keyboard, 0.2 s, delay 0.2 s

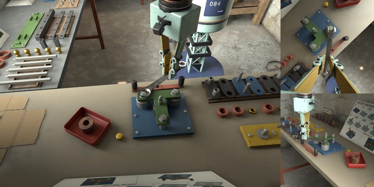R 86 469 512, 1 100 0, -66 1 75, 18. Camera 562, -4 76 65, 100 5 0

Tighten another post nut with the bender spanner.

> d4 r2 w10 x18
